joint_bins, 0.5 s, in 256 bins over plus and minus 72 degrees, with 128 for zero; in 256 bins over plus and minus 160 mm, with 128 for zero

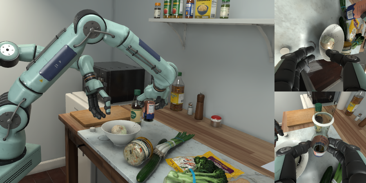R joints 60 17 2 91 26 68 -38, 511 -649 186, 67 30 -68, 40 -92 0, 46, tips 0 -37 176, 15 31 178, -15 32 178. L joints -39 74 19 47 -19 74 87, 483 -424 127, -28 -50 -82, -41 -71 57, 34, tips 0 28 176, 15 -28 178, -15 -29 178. Torso joints 536. Camera -730 -817 554, 95 18 -24, 20 -98 5

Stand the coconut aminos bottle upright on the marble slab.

117 149 129 110 133 111 143 53 128 128 128 128 128 128 128 128 128 129 120 129 119 120 148 123 57 128 128 128 128 128 128 128 129 128 127
